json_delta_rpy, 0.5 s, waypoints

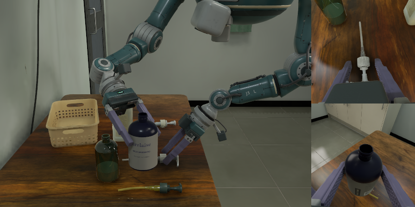R 391 -9 154, 12 84 -53, 99 -14 0, 70. L 251 -58 26, 47 -44 -76, -69 -73 0, 50. Camera 838 476 482, -67 -66 -35, -70 71 0

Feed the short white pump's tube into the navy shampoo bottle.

{"right": {"position": {"x": -0.1, "y": 0.1, "z": 0.3}, "rotation": {"roll": 0.1, "pitch": 0.0, "yaw": 0.0}, "grip": 0.75}, "left": {"position": {"x": 5.3, "y": -4.3, "z": -7.7}, "rotation": {"roll": 0.3, "pitch": 0.3, "yaw": 0.0}, "grip": 0.00}}
